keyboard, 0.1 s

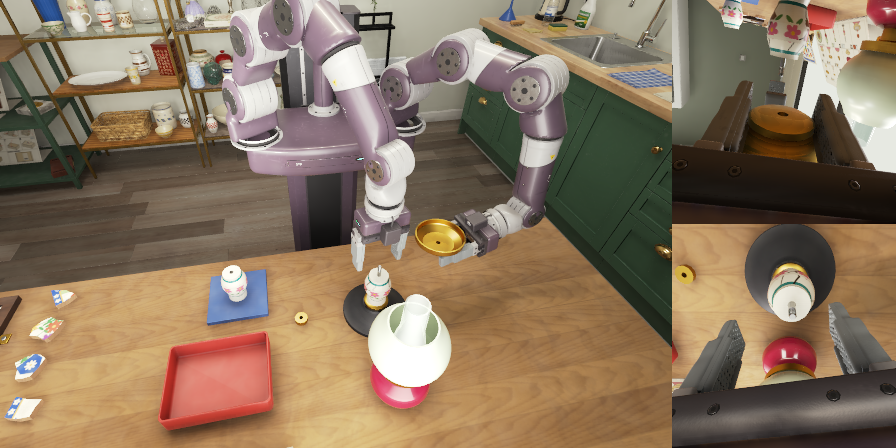R 82 537 498, -1 100 1, 93 1 36, 77. L 217 564 545, -92 21 -33, 34 -1 -94, 55. Base. Camera 1525, 0 67 74, 100 0 0

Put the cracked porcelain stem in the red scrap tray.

R> d1 w1 L> d3 r1 x4
